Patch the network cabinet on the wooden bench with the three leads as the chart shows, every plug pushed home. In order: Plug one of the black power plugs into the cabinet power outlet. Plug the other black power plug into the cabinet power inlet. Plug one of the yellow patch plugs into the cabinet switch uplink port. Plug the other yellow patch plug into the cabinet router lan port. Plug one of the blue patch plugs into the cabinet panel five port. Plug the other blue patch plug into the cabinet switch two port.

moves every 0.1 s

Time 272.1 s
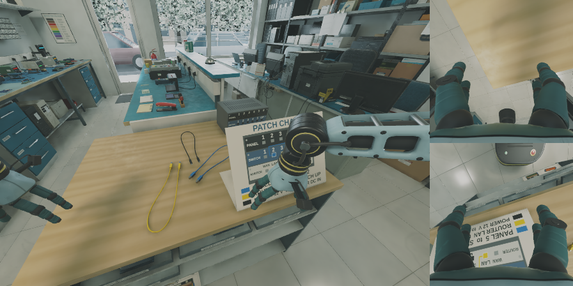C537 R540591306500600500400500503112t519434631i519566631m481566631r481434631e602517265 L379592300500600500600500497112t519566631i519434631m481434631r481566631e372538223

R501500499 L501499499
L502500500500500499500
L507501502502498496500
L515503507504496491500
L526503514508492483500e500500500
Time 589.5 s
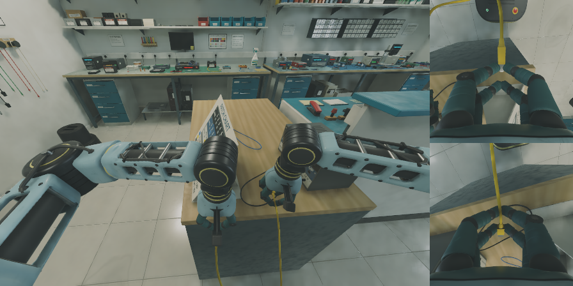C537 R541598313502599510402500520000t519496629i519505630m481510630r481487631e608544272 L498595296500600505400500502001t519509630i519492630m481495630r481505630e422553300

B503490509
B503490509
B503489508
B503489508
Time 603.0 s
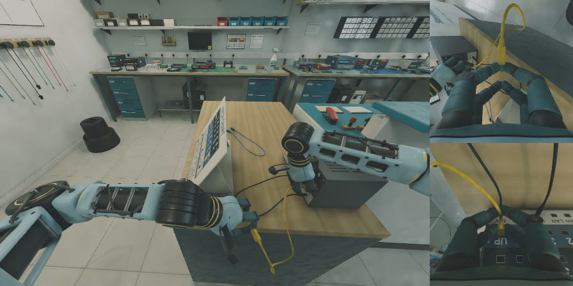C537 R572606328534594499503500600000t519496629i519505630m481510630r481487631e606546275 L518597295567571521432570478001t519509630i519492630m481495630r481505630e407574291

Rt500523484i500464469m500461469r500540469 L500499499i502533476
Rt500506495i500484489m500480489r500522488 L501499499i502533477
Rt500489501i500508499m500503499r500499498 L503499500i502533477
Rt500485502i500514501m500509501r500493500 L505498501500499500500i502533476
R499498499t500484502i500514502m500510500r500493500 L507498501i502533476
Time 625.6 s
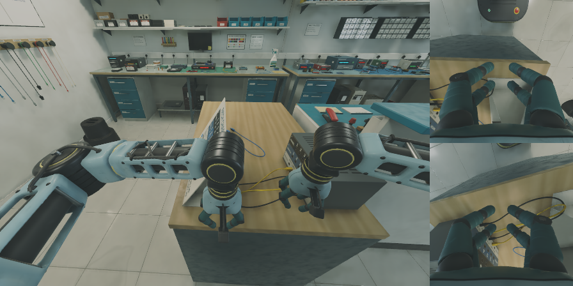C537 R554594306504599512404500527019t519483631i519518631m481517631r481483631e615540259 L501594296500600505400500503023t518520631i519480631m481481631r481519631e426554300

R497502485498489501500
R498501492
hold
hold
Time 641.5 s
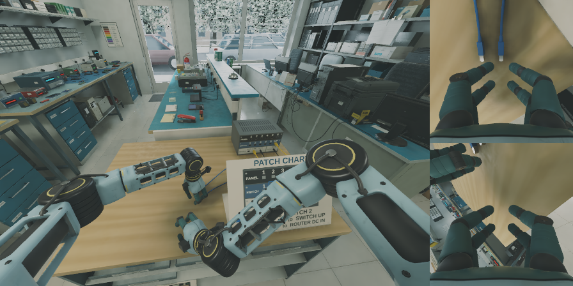C537 R470633306446566552523571433023t519481631i519520631m481519631r481481631e557551298 L476641342500600500571500429023t518520631i519480631m481481631r481519631e417575294

hold
L500504499
L500509500
L501516500
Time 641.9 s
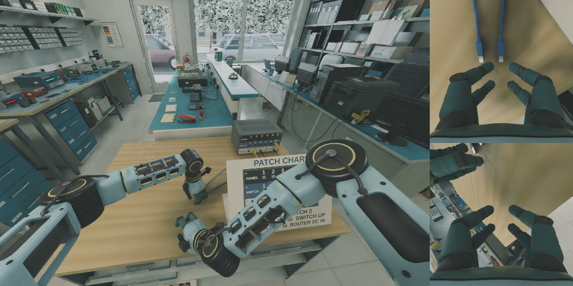C537 R470633306446566552523571433023t519481631i519520631m481519631r481481631e557551298 L476643342500600500571500429023t518520631i519480631m481481631r481519631e417575294

L501520500
L500520500
L500517499
L500513499
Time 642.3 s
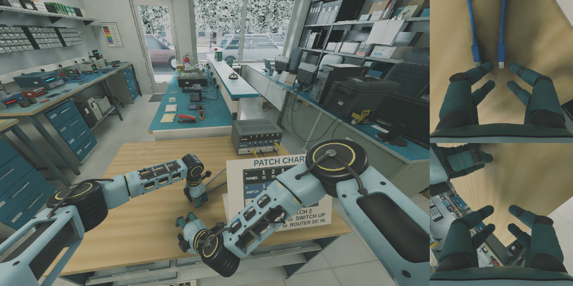C537 R470633306446566552523571433023t519481631i519520631m481519631r481481631e557551298 L476649342500600500571500429023t518520631i519480631m481481631r481519631e419578294

L501509499
L501505499
hold
hold
Lt500496501i500506500m500506500r500496501
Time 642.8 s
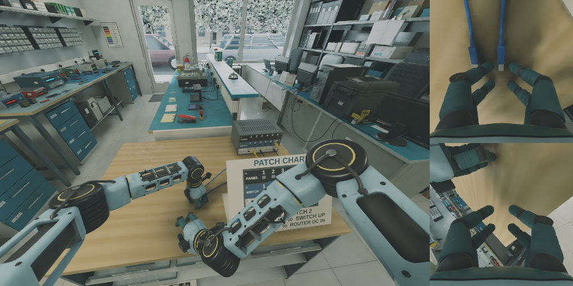C537 R470633306446566552523571433023t519481631i519520631m481519631r481481631e557551298 L476651342500600500571500429023t518520631i519480631m481481631r481519631e420579294

hold
Lt500496500r500496500
Lt501494500i500506500m500506500r500495500
Lt501494500i500506500m500507500r500494500
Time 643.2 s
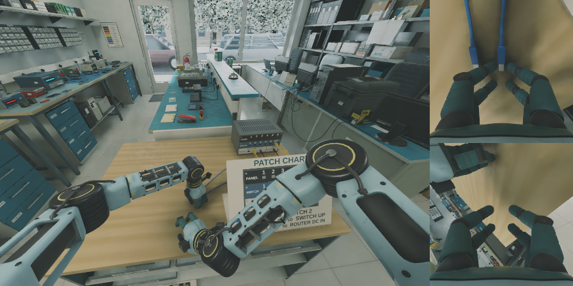C537 R470633306446566552523571433023t519481631i519520631m481519631r481481631e557551298 L476651342500600500571500429013t518515631i519486631m481485632r481515631e420579294

Li500506500
Lt500494500i500506500m500508499r500495500
Lt500499500i500501500m500508499r500494500
Li500501499m500507499r500494500
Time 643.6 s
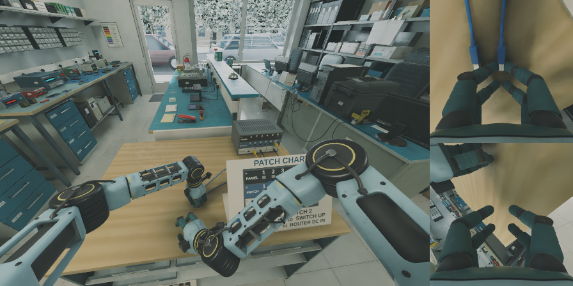C537 R470633306446566552523571433023t519481631i519520631m481519631r481481631e557551298 L476651342500600500571500429005t519510632i519489632m481492632r481509631e420579294

Lt500494497i500510496m500507497r500493497
L500501499t500484492i500524487m500519488r500481488
Lt500476487i500535477m500531478r500470478
Lt500475485i500537474m500532475r500468476
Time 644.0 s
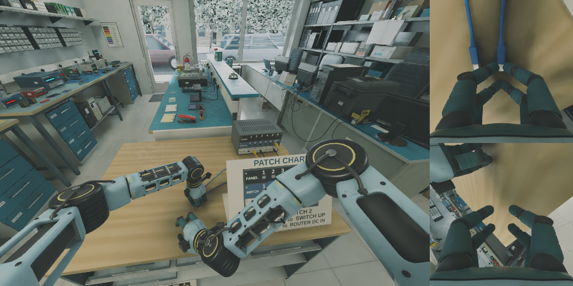C537 R470633306446566552523571433023t519481631i519520631m481519631r481481631e557551298 L476651342500600500571500429002t519508631i519490631m481495630r481505630e420579294

Lt500476486
Lm500531476
hold
Lm500531477
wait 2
R501500500 L500496498
R501501500 L497492497499500499500
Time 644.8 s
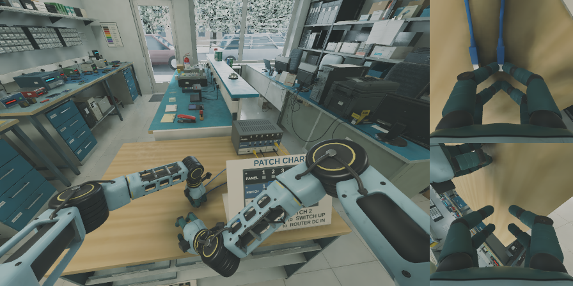C537 R470633306446566552523571433023t519481631i519520631m481519631r481481631e557551298 L476651342500600500571500429001t519508630i519490631m481496630r481505630e419579294

R501502500 L490484494496502497500
R500503500 L481479489492505495500
R500503500 L472478484488508493500
R500504501500501500500 L468481480485510491500
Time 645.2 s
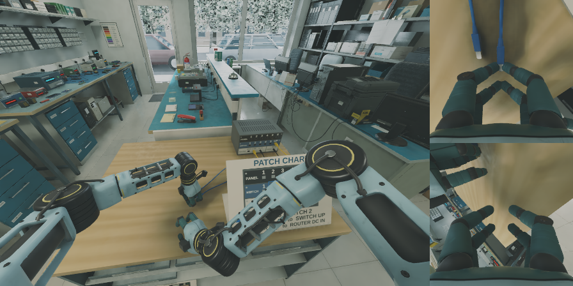C537 R470634306446566552523571433023t519481631i519520631m481519631r481481631e557552298 L471645339504600493567492427001t519508630i519490631m481496630r481505630e413577292

R500504501 L468487477484511490500
R501504501 L471493476483511489500
R501503501 L475496476482511489500
R501503501501500500500 L477498476482511490500e490501494
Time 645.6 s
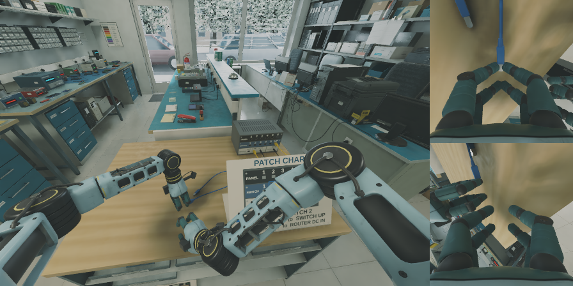C537 R470636307447567552522571433023t519481631i519520631m481519631r481481631e557553298 L462642332514596474556471422001t519508630i519490631m481496630r481505630e405577288

R501504501 L477499476482511490500e493501496
R501504501 L478500475482512490500
R501504501 L480500473482511489500
R501504501 L484500470482511489500
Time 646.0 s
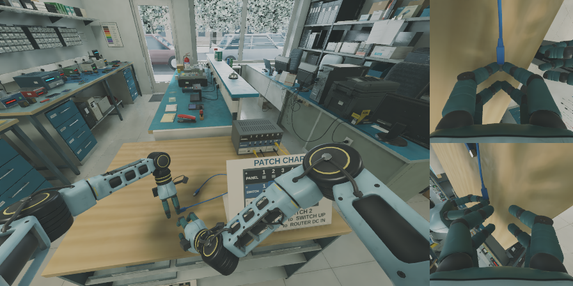C537 R470637308447566553522571433023t519481631i519520631m481519631r481481631e557554298 L454642323520586453541450424001t519508630i519490631m481496630r481505630e402578286

R501504501 L488501467483511490500
R501503500 L492501466484511491500
R501502500 L495501471487509492500
R501502500 L498501478490506494500
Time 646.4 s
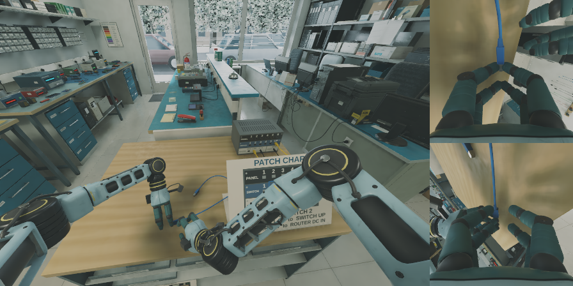C537 R471638308447566553522571433023t519481631i519520631m481519631r481481631e557555298 L451642313522574436526433431001t519508630i519490631m481496630r481505630e401580284

L500500487t499478487i500537473
hold
L501499497499501500500
hold
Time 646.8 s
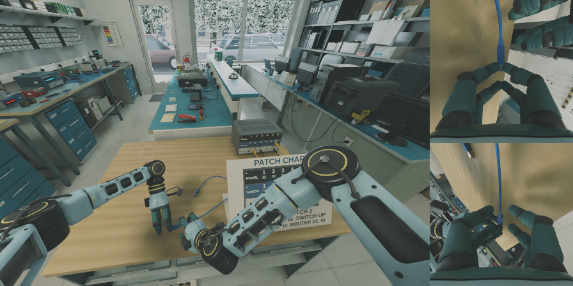C537 R471638308447566553522571433023t519481631i519520631m481519631r481481631e557555298 L450642309523570432522428434001t518508630i519491631m481496630r481505630e401581283

hold
hold
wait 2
R499501501499501500500
R496503503497501500500
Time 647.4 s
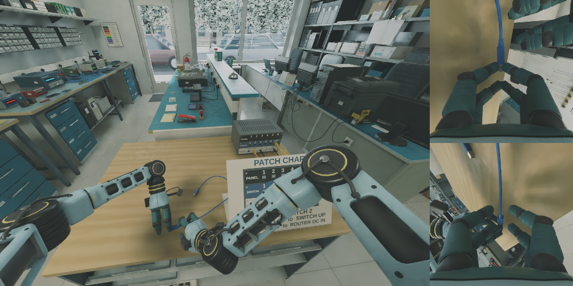C537 R470638309447566553522571433023t519481631i519520631m481519631r481481631e557555298 L450642309522570432522428434001t518508630i519491631m481496630r481505630e401581283

R493506506495501499500
R491508507495501499500
R491509508496501499500
R492510507
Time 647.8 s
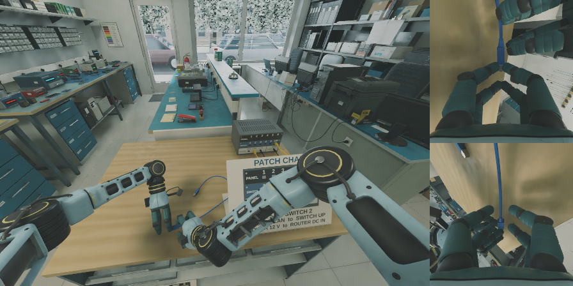C537 R468641311449570550522567429023t519481631i519520631m481519631r481481631e554556298 L450642309522570432522428434001t518508630i519491631m481496630r481505630e401581283

R494508505
R496506503
hold
R500501500
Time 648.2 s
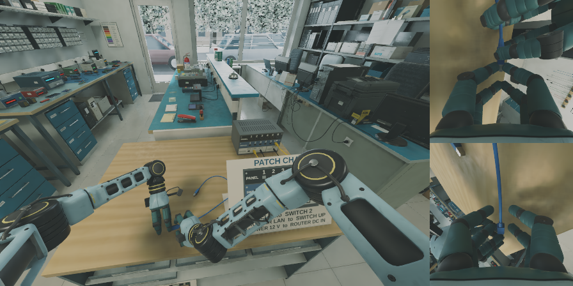C537 R466644313449570550522566428023t519481631i519520631m481519631r481481631e553557298 L450642309522570432522428434001t518508630i519491631m481496630r481505630e401581283

hold
hold
R501500499t500504500i500494500m500495500r500505500
R501501499
Rt500504500m500495500r500505500
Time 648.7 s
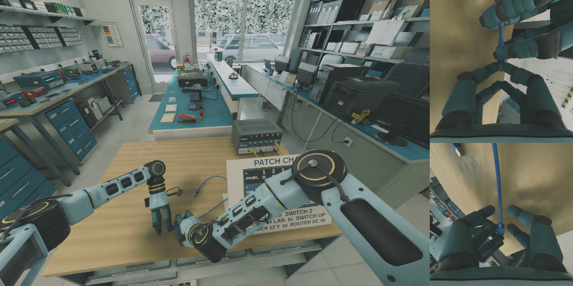C537 R466644313449570550522566429019t519482631i519518631m481518631r481482631e552558298 L450642309522570432522428434001t518508630i519491631m481496630r481505630e401581283

Rt500504500i500494500m500495500r500505500
Rt500504500i500494500m500495500r500505500
Rt500504500i500494500m500495500r500500499 Lt501478488i499538473
Rt500504501i500494500m500500499r500499500
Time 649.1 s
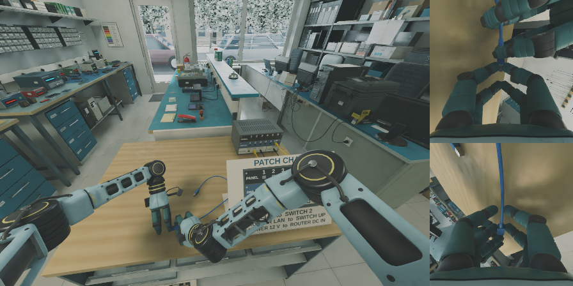C537 R466644313449570550522566429006t519488631i519510631m481513632r481486632e552558298 L450642309522570432522428434001t518508630i519491631m481496630r481505630e401581283

Rt500504500i500494499m500500499
Rt500505500i500496500
Rt500506500i500497500
Rt500505497i500492496m500492497r500510496
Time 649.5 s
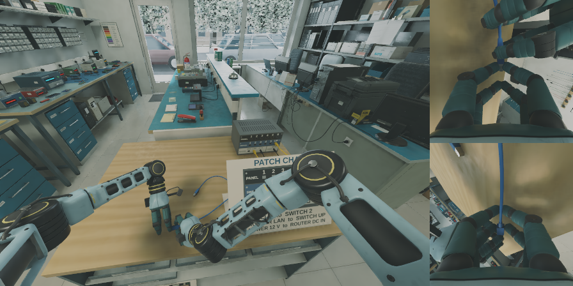C537 R466644313449570550522566429000t519492632i519506632m481513631r481484632e552558298 L450642309522570432522428434001t519508630i519491631m481496630r481505630e401581283

Rt500512493i500481489m500480491r500522490
Rt500505497i500490495m500490497r500511496
Rt500502499i500496498m500496499r500505498
Rt500510495i500482490m500482492r500519491
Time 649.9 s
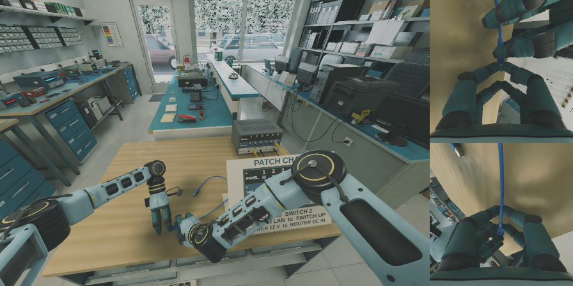C537 R466644313449570550522566429000t519493630i519505631m481512631r481486631e552558298 L450642309522570432522428434001t519508630i519491631m481496630r481505630e401581283

Rt500523486i500466475m500465477r500536477
Rt500531477i500457458m500456461r500546461
Rm500457462
Rr500545462
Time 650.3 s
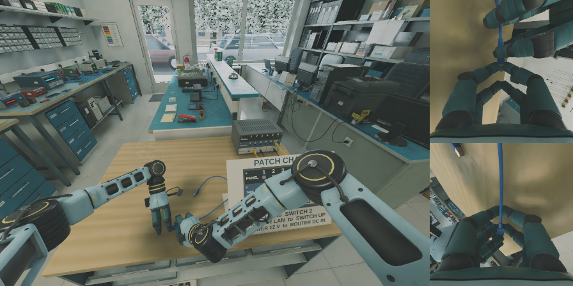C537 R466644313449570550522566429000t519495629i519503630m481510630r481487631e552558298 L450642309522570432521428434001t519508631i519491631m481496630r481505630e401581283

Rt500529479
Lt499479489i499534477m500529480r500472480
Lt500490496i500517492m500514493r500486493
Lt500501500i500499500m500499500r500501500
Lt500503500i500497500m500497500r500503500
Lt500504500i500496500m500496500r500504500
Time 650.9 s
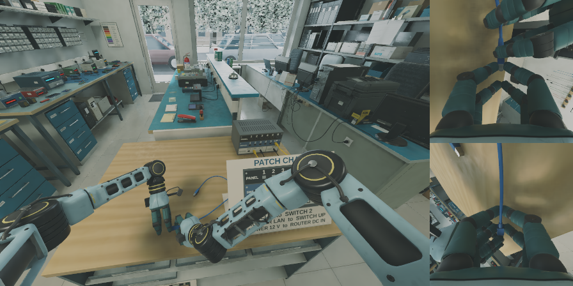C537 R466644313449570550522566429000t519495629i519503630m481510630r481487631e552558298 L450642309522570432521428434005t519510631i519489632m481493631r481507631e401581283

Lt500510500i500491499m500489500r500511500
Lt500510500m500489501
Lt500506500r500509501
Li500498500m500495500
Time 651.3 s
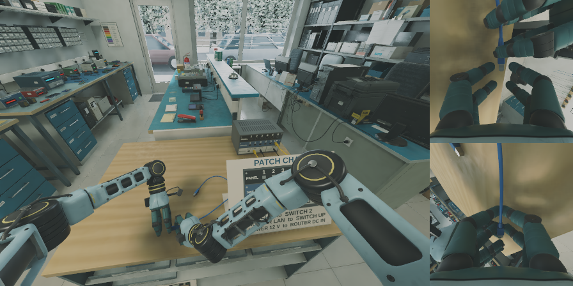C537 R466644313449570550522566429000t519495629i519503630m481510630r481487631e552558298 L450642309522570432522428434023t519520631i519481631m481483631r481517631e401581283

Lm500497500
hold
Lr500501500
hold
L500499499
L500498500
L496493505
L493487511501499500500
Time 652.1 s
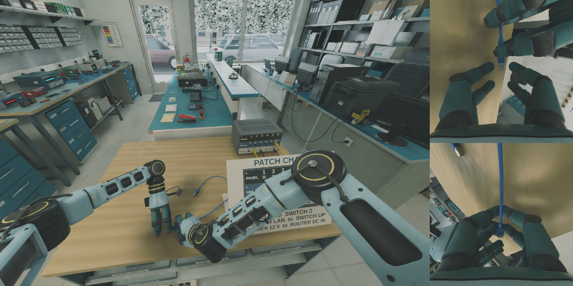C537 R466644313449570550522566429000t519495629i519503630m481510630r481487631e552558298 L450642310522570432522428434023t519520631i519481631m481481631r481519631e401581284

L488485518503497501500
L485486523507494503500
L485490526510490505500
L487495528513487506500
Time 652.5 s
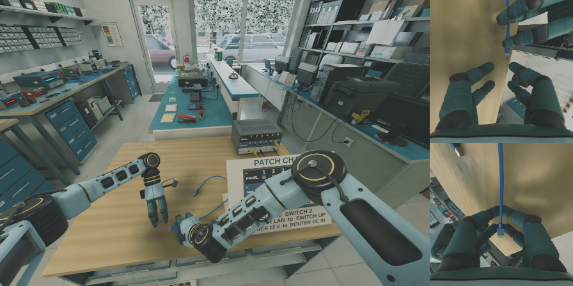C537 R466644313449570550522566429000t519495629i519503630m481510630r481487631e552558297 L445637317524574437527433431023t519520631i519481631m481481631r481519631e400578284

L492499528515484507500
L499501527515484508500
L505501525515483509500
L510501524515484510500e497492500
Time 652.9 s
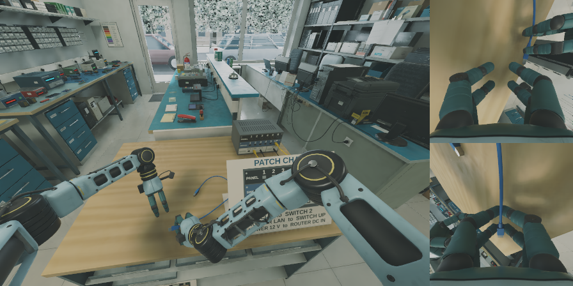C537 R466644313449570550522566429000t519495629i519503630m481510630r481487631e553558298 L444638327527585455545448428022t519520631i519481631m481481631r481519631e398576283

L514501523515484510500
L518502523515484511500
L522502522514483511500
L525502522513483512500
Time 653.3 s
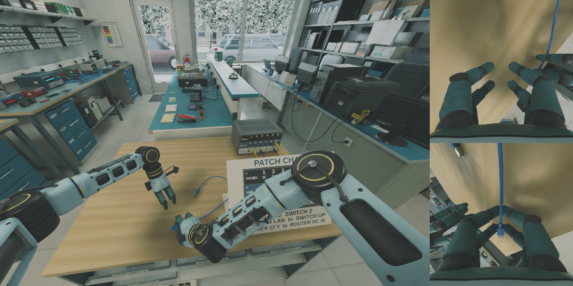C537 R466644313449570550522566429000t519495629i519503630m481510630r481487631e553558298 L448639335523593472562464430022t519520631i519481631m481481631r481519631e398574284

L530502521512483513500
L534502520512484513500
L540502518511484514500
L544502516511484513500
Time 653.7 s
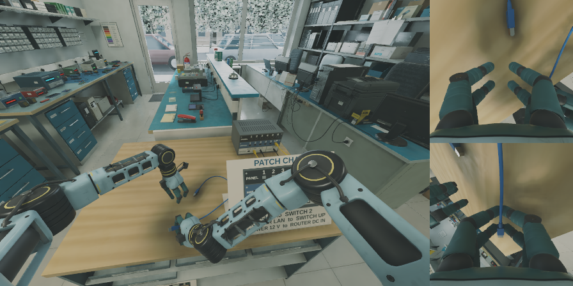C537 R466644313449570550522566429000t519495629i519503630m481510630r481487631e552558297 L459640343511599490580485441022t519520631i519481631m481481631r481519631e405574289

L541502513509487512500
L532501509507490509500
L520500505
L510500501503497503500
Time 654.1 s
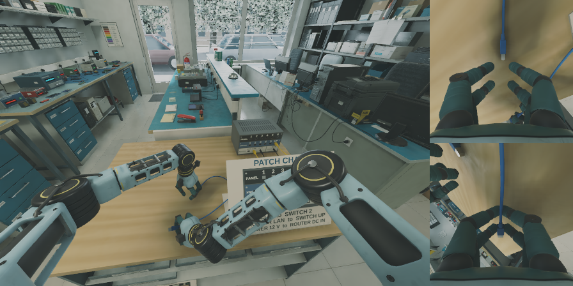C537 R466644313449570550522566429000t519495629i519503630m481510630r481487631e552558297 L470641347501600499588499452022t519520631i519481631m481481631r481519631e415575294

hold
hold
L501499499500500500500
hold
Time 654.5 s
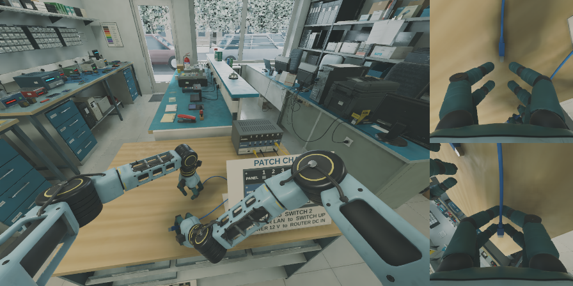C537 R466644313449570550522566429000t519495629i519503630m481510630r481487631e552558297 L471641347500600501588501453022t519520631i519481631m481481631r481519631e416575294

hold
L501504499
L500510498e503501501
L500517498
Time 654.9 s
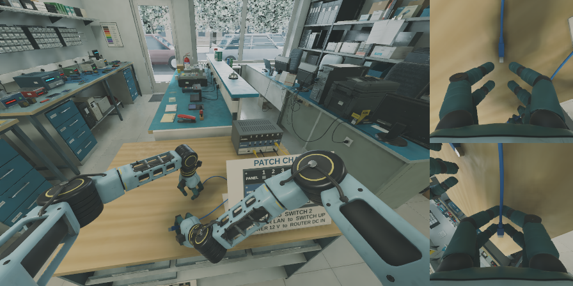C537 R466644313449570550522566429000t519495629i519503630m481510630r481487631e552558297 L471642348500600500588500453022t519520631i519481631m481481631r481519631e417575294

L501520499
L501519499
L501517499
L500512499500500499500
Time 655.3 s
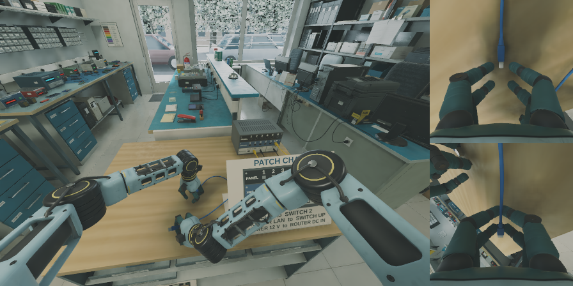C537 R466644313449570550522566429000t519495629i519503630m481510630r481487631e552558297 L471649347500600500588500453022t519520631i519481631m481481631r481519631e418577294

L500509499
hold
hold
hold
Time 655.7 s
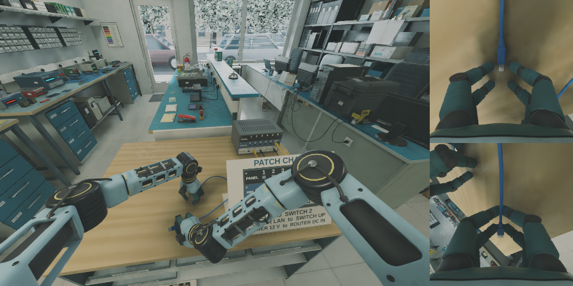C537 R466644313449570550522566429000t519495629i519503630m481510630r481487631e552558298 L471651348501600500588499453022t519520631i519481631m481481631r481519631e419578294

Lt499495500i500505500m500505500r500495500
hold
Li500505500r500495500
Lt500495500i500505500m500505500r500495500
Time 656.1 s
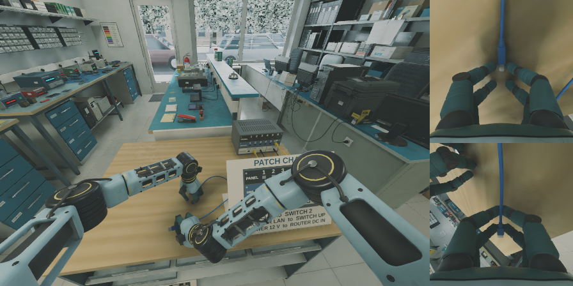C537 R466644313449570550522566429000t519495629i519503630m481510630r481487631e552558298 L471651348500600500588500453014t518515631i519485631m481484631r481515631e419578294

Lt500495500i500505500m500505500r500495500
Lt500495500i500505500m500505500r500495500
Lt500495500i500505500m500506500r500495500
Lt500497500i500503500m500506500r500495500
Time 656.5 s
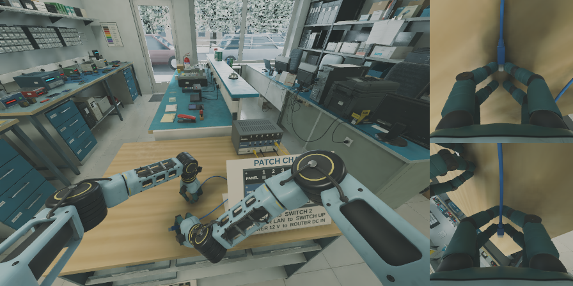C537 R466644313449570550522566429000t519495629i519503630m481510630r481487631e552558298 L471651348500600500588500453005t518510631i519488632m481489631r481509631e419578294

Lt500501500i500500499m500506500r500495500
L501501498m500506500r500495500
Lt500493497i500510496m500508496r500493496
Lt500483492i500524488m500520488r500480488
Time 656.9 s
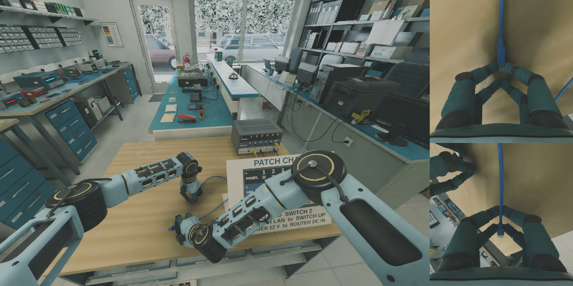C537 R466644313449570550522566429000t519495629i519503630m481510630r481487631e552558298 L471651348500600500588500453004t518509631i519489631m481493631r481505631e419578294

Lt500476487i500534479m500532477r500470477
Lt500476486i500536476m500532476r500468476
hold
hold
R497497499499502500500 L499496499
